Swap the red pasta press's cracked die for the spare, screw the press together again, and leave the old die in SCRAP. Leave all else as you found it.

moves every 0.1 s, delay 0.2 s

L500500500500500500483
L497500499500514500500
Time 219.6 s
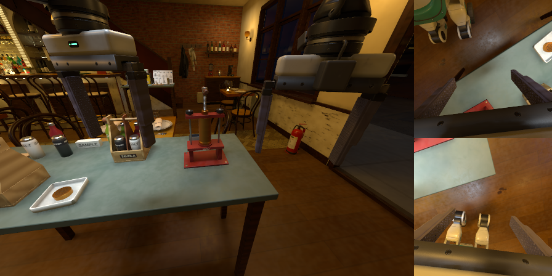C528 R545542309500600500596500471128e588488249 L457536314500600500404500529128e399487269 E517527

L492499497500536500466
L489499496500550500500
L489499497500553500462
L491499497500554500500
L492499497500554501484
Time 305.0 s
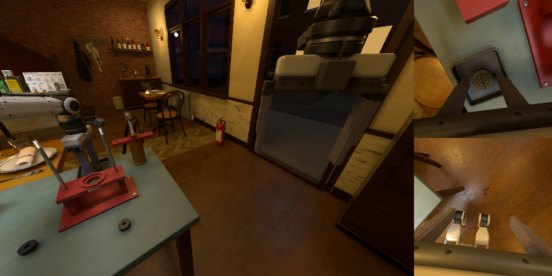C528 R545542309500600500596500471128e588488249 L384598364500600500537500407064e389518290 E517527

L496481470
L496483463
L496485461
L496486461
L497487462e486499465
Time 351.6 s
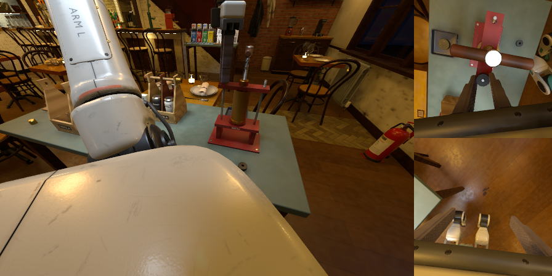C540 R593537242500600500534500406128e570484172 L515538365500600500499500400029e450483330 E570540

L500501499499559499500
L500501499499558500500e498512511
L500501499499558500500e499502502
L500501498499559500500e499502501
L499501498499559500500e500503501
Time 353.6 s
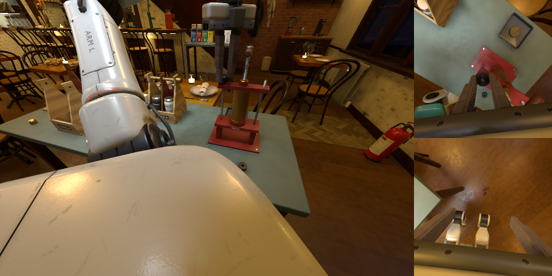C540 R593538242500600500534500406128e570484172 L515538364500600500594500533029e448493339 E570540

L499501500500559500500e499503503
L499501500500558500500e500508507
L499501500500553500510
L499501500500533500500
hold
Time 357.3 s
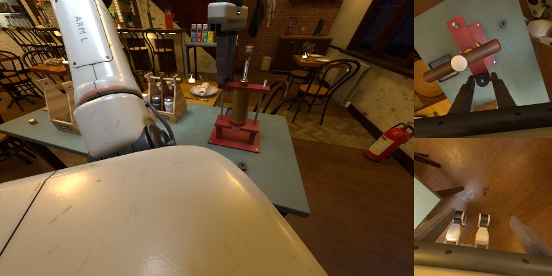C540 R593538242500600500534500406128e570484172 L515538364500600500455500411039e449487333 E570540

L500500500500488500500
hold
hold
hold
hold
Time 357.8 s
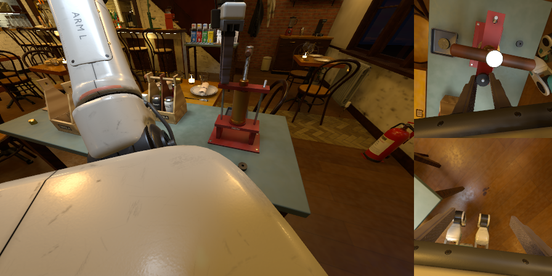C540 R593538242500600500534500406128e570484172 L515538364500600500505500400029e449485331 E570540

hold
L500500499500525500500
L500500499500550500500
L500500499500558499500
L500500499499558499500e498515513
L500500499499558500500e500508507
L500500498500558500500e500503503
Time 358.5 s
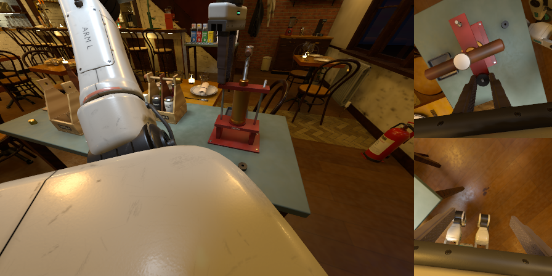C540 R593538242500600500534500406128e570484172 L515538365500600500440500420029e448491337 E570540

L500500498499559500500e500500499
L500500498499559500500e500499499
L499500498499559500500e499499499
L499500498499559500500e499501501
L499500498499558500500e499502501
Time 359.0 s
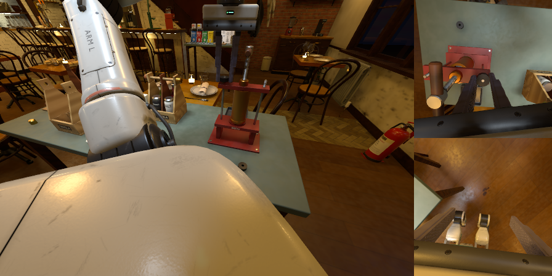C540 R593538242500600500534500406128e570484172 L515538365500600500402500518029e448493338 E570540

L499500498499558500500e500501500
L499500498499559500500e499500499
L499500498499559500500e499502501
L498500499499559500500e499501501
L498500499499558500500e500499499
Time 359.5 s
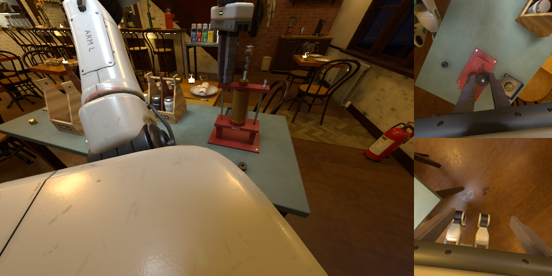C540 R593538242500600500534500406128e570484172 L515538365500600501472499596029e448493338 E570540

L498500499499558500500e500500500
L498500499499559500500e500503502
L498500499499559500500e500501502
L499500500500558500500e500498499
L499500500500558500500e501499500
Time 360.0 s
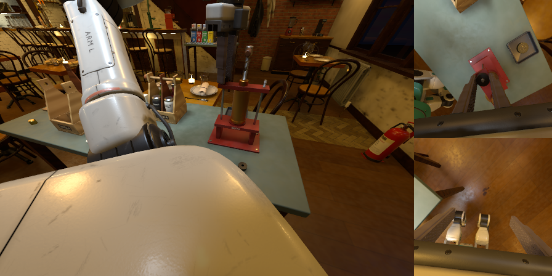C540 R593538242500600500534500406128e570484172 L515538364500600500565499576029e448493339 E570540

L499500500500558500500e501503502
L499500500500558500500e500502501
L499500500500558500500e500500500
L499500500500558500500e500503503
L500500500500554500510
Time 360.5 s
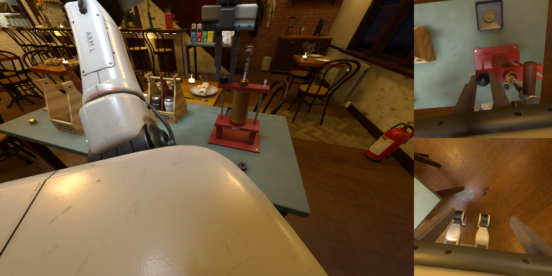C540 R593537242500600500534500406128e570484172 L515538364500600500594500466029e448494339 E570540

L500500500500534500509
hold
hold
hold
L500500500500500500500
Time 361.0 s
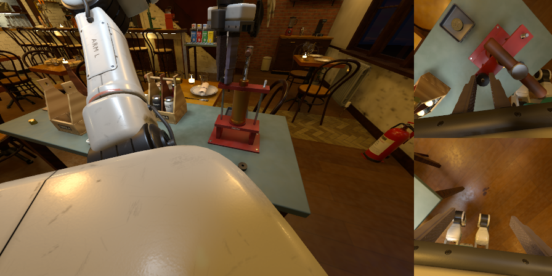C540 R593538242500600500534500406128e570484172 L515538364500600500555500417029e448497342 E570540

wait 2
L500500500500475500500e499490492
L500500500500451500500
L500499499500443500500e500480482
L500500500500442500500
L500500500500442500500
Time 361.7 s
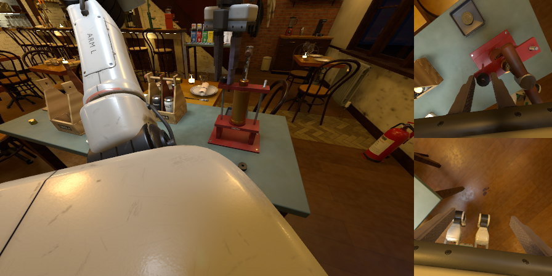C540 R593538242500600500534500406128e570484172 L515539364500600500582500442038e448494339 E570540

L500500500500443500500e502491492
L500500500500443501500e501497498
L500500500500442501500e500500501
L500500500500442500500e499501501
L500500500500442500500e500501500
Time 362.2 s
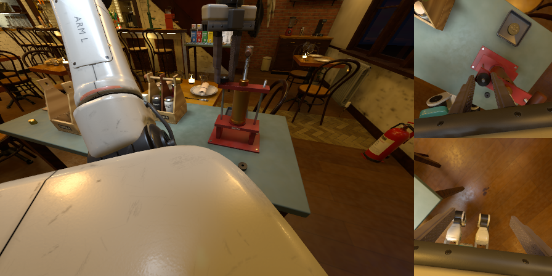C540 R593537242500600500534500406128e570484172 L515538364500600500589500547038e449487333 E570540

L500500500500442500500e500500500
L500500500500443501500e500499500
L499500500500443501500e500500500
L500500500500442500500e500501500
L500499500500442500500e500501501
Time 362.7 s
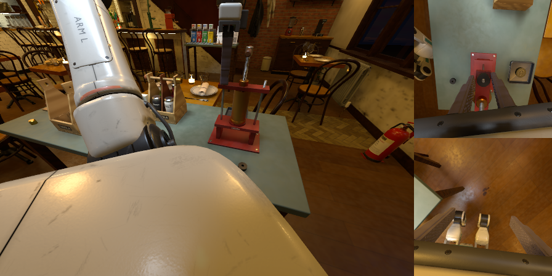C540 R593538242500600500534500406128e570484172 L515539364500600500498500600038e448487333 E570540

L500500500500442500500e500500500
L500501500500442500500e500500500
L500500500500442500500e500500500
L500500500500443500500e500500500
L500500500500443500500e500501501
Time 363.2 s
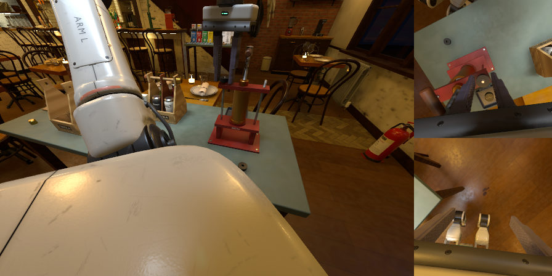C540 R593538242500600500534500406128e570484172 L515538364500600500410500543038e448487333 E570540

L500500500500442500500e500501502
L500500500500442500500e500500500
L500500500500442500500e501499499
L500500500500442500500e501497497
L500500500500442500500e501498498
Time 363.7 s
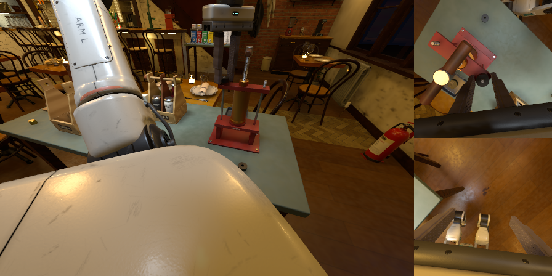C540 R593538242500600500534500406128e570484172 L515538364500600500421500439038e448487333 E570540

L500500500500446500462
L500500500500467500500
L500499500500489500500
hold
hold
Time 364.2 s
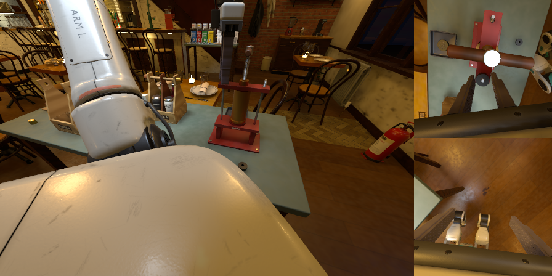C540 R593537242500600500534500406128e570484172 L515538364500600500503500400038e449484330 E570540

hold
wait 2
L500500499500524500500
L500500499499549500500
L500500499499557499500
L500500499499558499500
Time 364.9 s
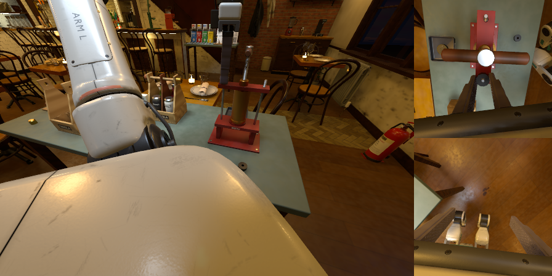C540 R593537242500600500534500406128e570484172 L515538365500600500480500402029e449485331 E570540

L500500499499558500500e499512511
L500500499499558500500e500503503
L500500498499558500500e500499500
L500500498499558500500e500501501
L499500498499558500500e500501500
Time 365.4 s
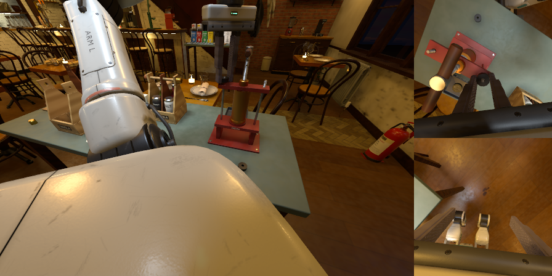C540 R593538242500600500534500406128e570484172 L515538365500600500404500474029e448493339 E570540

L499500498499558500500e500499498
L499500498499558500500e500499499
L499500498499558500500e500502502
L499500498499558500500e499502502
L498500499499558500500e499499499
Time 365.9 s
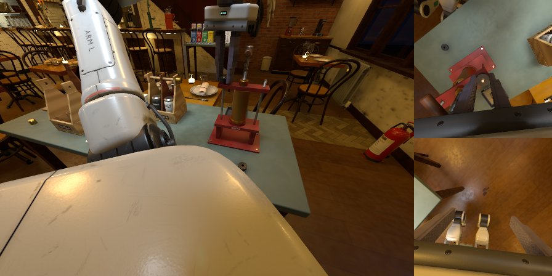C540 R593537242500600500534500406128e570484172 L515538365500600500425500566029e448493338 E570540

L498500499499557500500e500500499
L498500499499557500500e500503502
L498500499499558500500e500502502
L498500500499558500500e500498499
L498500500500558500500e500499499
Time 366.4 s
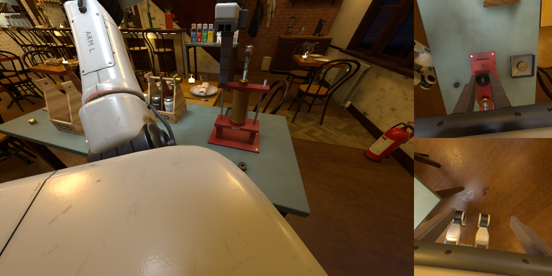C540 R593537242500600500534500406128e570484172 L515538364500600500535500594029e448493339 E570540

L498500500500557500500e500503502
L499500500500557500500e500502502
L499500500500558500500e500498499
L499500500500558500500e500499499
L499500500500557500500e500503502
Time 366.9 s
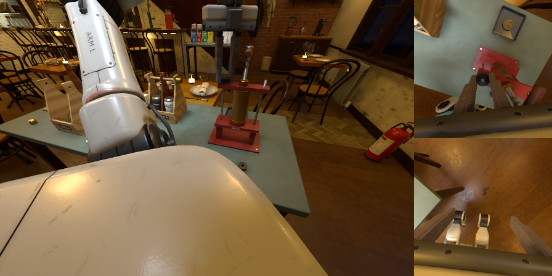C540 R593538242500600500534500406128e570484172 L515539364500600500599500511029e448494339 E570540

L499500500500557500500e500510508
L500500500500554500510
L500500500500534500500
hold
L500500500
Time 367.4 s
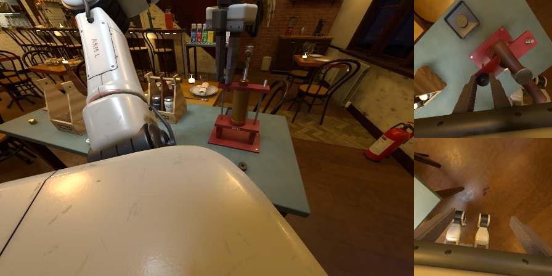C540 R593537242500600500534500406128e570484172 L515539364500600500561500420029e448497342 E570540

L500500500500500500500
hold
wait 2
L500500500500476500500e498491493
L500500500500452500500
L500500500500445500500e499481484
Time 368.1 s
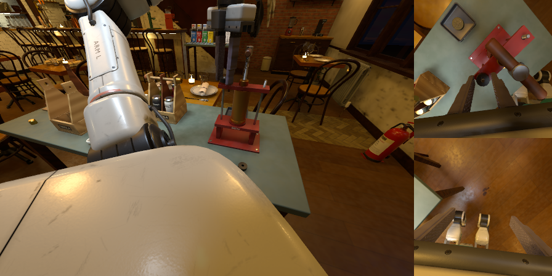C540 R593537242500600500534500406128e570484172 L515539364500600500557500418039e448498343 E570540

L500500500500445500500
L500499500500444500500e502480482
L500500500500444500500e502485486
L500500500500444500500e501495495
L500500500500444501500e500500500
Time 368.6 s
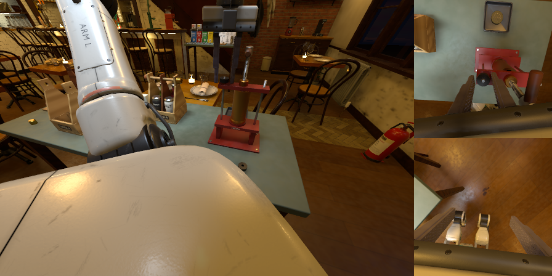C540 R593538242500600500534500406128e570484172 L515539364500600500600500503039e448489335 E570540

L500500500500444501500e500500500
L500500500500444500500e500500499
L500500500500445500500e499501500
L500500500500448501461e501497498
L500500500500468501500
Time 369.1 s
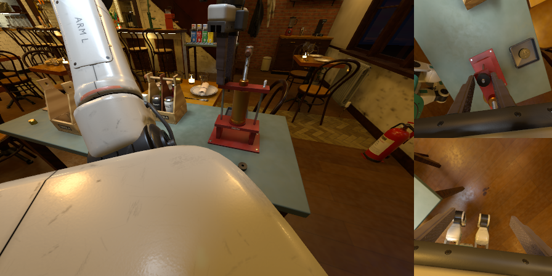C540 R593537242500600500534500406128e570484172 L515539364500600500545500589039e448487333 E570540

L500500500500489500500
hold
hold
hold
hold
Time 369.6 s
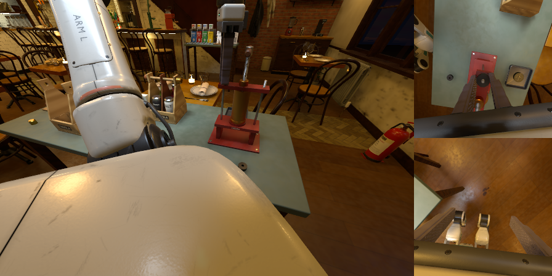C540 R593538242500600500534500406128e570484172 L515539365500600500496500600029e449486332 E570540

hold
L500500499500524500500
L500500499500548500500e497517516
L500500499500556500500
L500500499500556500500e499513512
L500500499500556500500e499507505
L500500499499557499500e499503502
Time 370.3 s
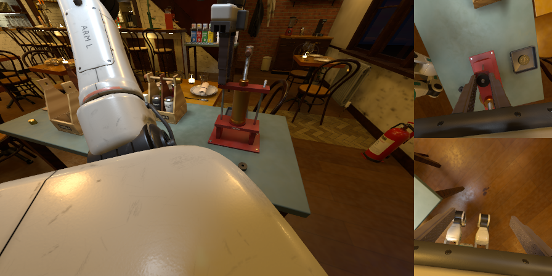C540 R593538242500600500534500406128e570484172 L515539365500600500551500586029e448492338 E570540

L500500499499557499500e499500500
L500500498500556500500e499501501
L499500498500556500500e499502500
L499500498499557500500e499500499
L499500498499557500500e499506505
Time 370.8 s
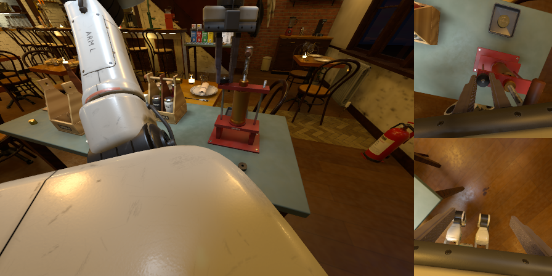C540 R593538242500600500534500406128e570484172 L515539365500600500600500498029e448494339 E570540

L499500498499553500510
L499500499499533500500
hold
hold
hold
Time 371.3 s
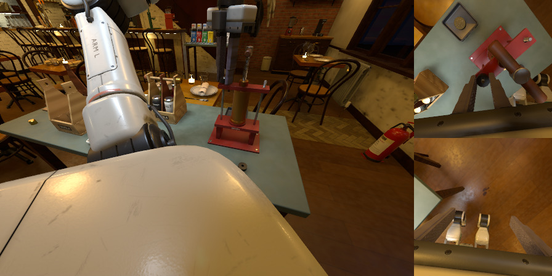C540 R593538242500600500534500406128e570484172 L515539365500600501561501421029e448497342 E570540

hold
L499489498500499500500
L497480495500496500500e501487490
L490482482500488500500
L484491467500478500503
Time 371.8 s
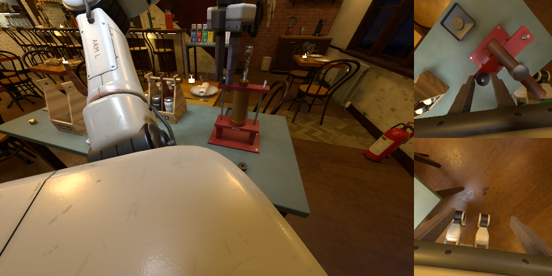C540 R593538242500600500534500406128e570484172 L515537364500600500558500419039e448497342 E570540

L485505455500466500500e474493477
L491517450500458500504e475488471
L502527453500454500500e485483470
L512535460499452500500e498482477
L519540466499451500500e509491496
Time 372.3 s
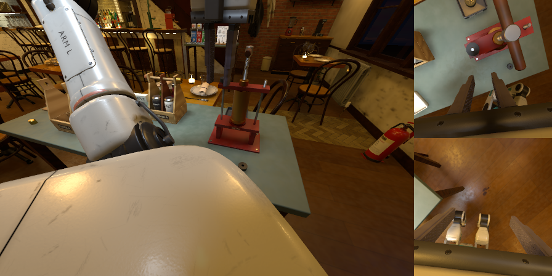C540 R593538242500600500534500406128e570484172 L509536345500600501590500456043e438491331 E570540

L523541471499451500504e517496509
L526543476499451500500e524498516
L528545479499452500500e531501523
L528549483500455499500e535507528
L526552489500458499500e537510528
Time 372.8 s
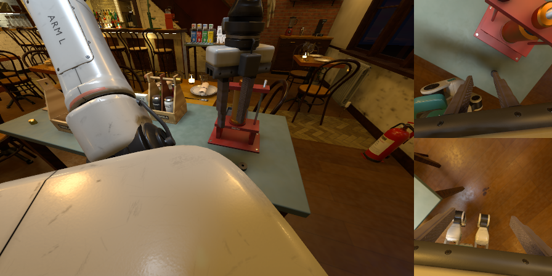C540 R593537242500600500534500406128e570484172 L519557327499600501589500546047e444485328 E570540

L520547495499466499500e532506519
L511537499499479499500e521505512
L505523500500489499500e510506509
L502510500
hold
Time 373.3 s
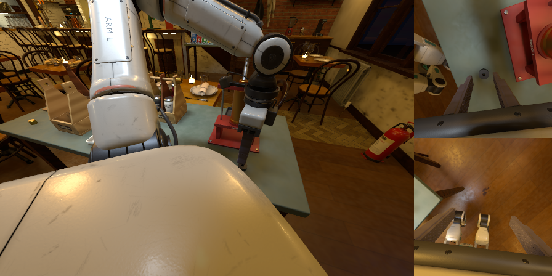C540 R593538242500600500534500406128e570484172 L529582322499600500540501592047e462487339 E570540

hold
L501509500
L502519500500500500497
L501520500
L500516500
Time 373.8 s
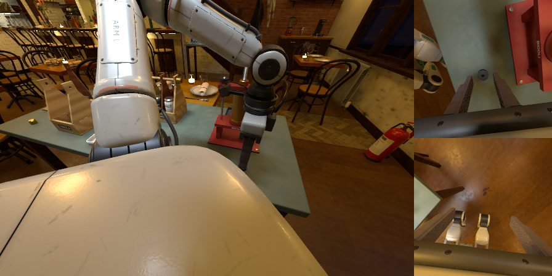C540 R593537242500600500534500406128e570484172 L530585322500600500537500593047e464489341 E570540

L500512499
L500508499
L500504500
hold
hold
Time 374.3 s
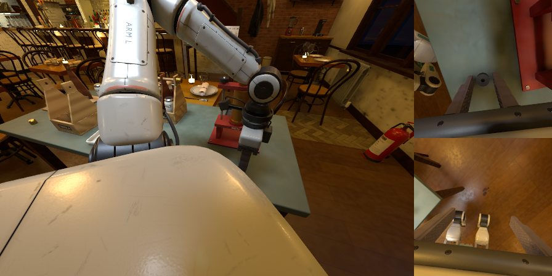C540 R593537242500600500534500406128e570484172 L530594322499600500537500593044e468490342 E570540

L500500500500500500460
L500500500500500500460
L500500500500500500460
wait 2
L500499500500500500471
hold
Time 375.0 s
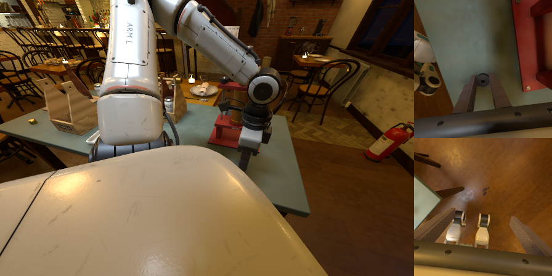C540 R593537242500600500534500406128e570484172 L530595322500600500537500593029e469490342 E570540

L501500500
hold
hold
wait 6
L500486500500495500500
L500471500500487500500
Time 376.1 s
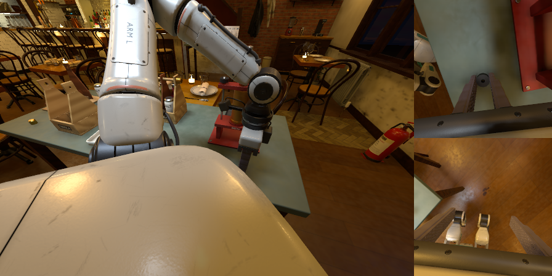C540 R593537242500600500534500406128e570484172 L531594322500600500537500593029e469490342 E570540

L501459499500473500500e482495493
L503452499500460500500e483497494
L504451503500452500500e488497494
L504453506500450501500e493500498
L504456507500449501500e497503501
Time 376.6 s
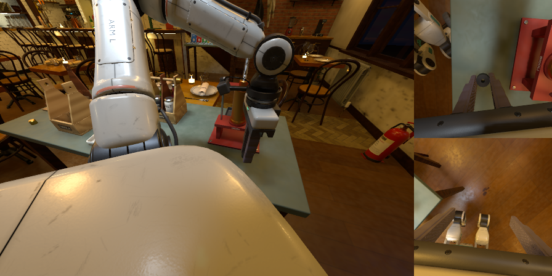C540 R593538242500600500534500406128e570484172 L531578322501600500498500600029e461488339 E570540

L504459509500449501500e500501501
L504460511500449501500e502496497
L505461511500449500500e503494495
L505463513500449500500e505495496
L506463515500449500500e508493496
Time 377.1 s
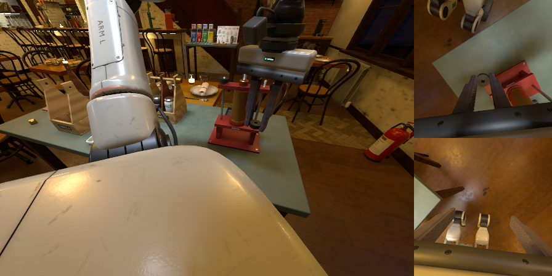C540 R593537242500600500534500406128e570484172 L533553326500600500416500555029e459487338 E570540

L507464518500449500500e511491494
L508466522500449501500e513491493
L511471529501449501500e518494497
L514478536501449500500e521495499
L515493541501453500500e521501504
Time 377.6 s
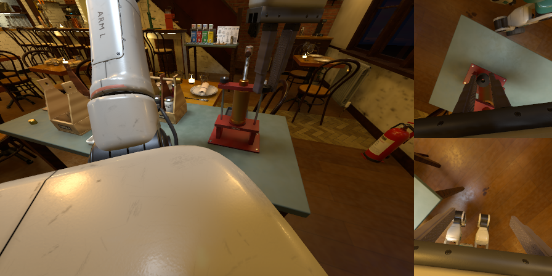C540 R593537242500600500534500406128e570484172 L537532335500600499408499461029e464483335 E570540

L515506541501460500500e519503505
L510514528501473500500e511503504
L505515513501486500500
L502510504501495499500
hold
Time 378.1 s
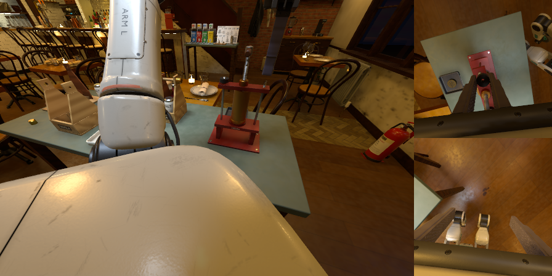C540 R593538242500600500534500406128e570484172 L544530354499600499463499407029e474483337 E570540

hold
hold
L500502500
L500504500
L500505500
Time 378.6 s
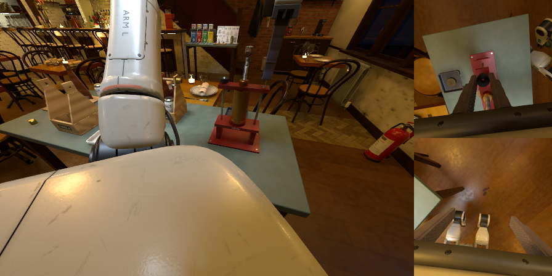C540 R593538242500600500534500406128e570484172 L545533356500600500467500406029e474484337 E570540

L500505500500498500500
L500507500500491500500
L500510500499484501500
L500508500500480500500
L500505500500481500500
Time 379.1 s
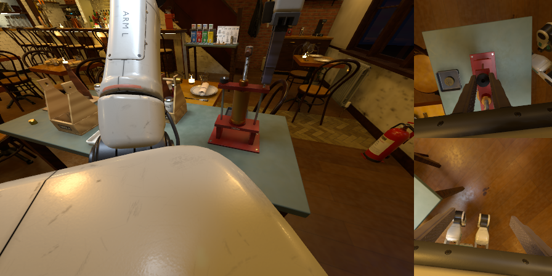C540 R593538242500600500534500406128e570484172 L545536356500600500476500403029e473484338 E570540

L500502500500489500500
hold
L500501500
L500501500500499500500
hold
L500501500500503500500
L500501500500524500500
